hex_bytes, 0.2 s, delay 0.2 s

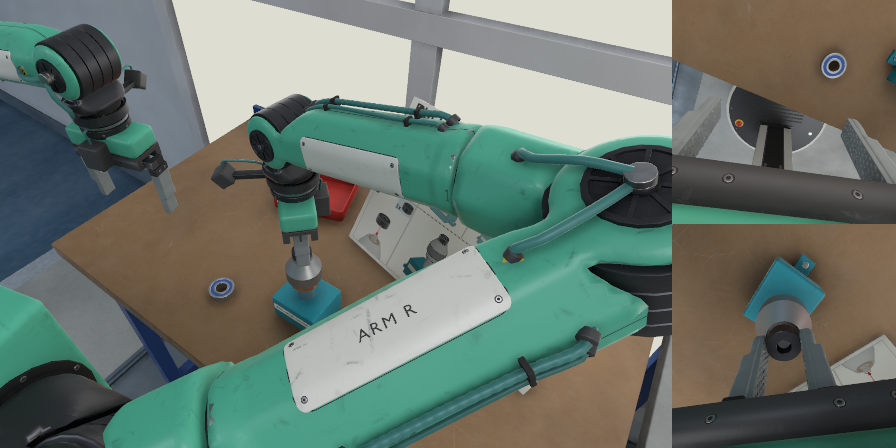R -64 499 457, 0 100 1, -14 -1 99, 29. L -314 437 519, 0 100 0, 93 0 -37, 110. Base. Camera 1480, -2 70 71, 100 2 0

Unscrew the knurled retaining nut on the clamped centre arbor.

80B8017FD7FF7FD2ACFFF800800800800800800000800800800
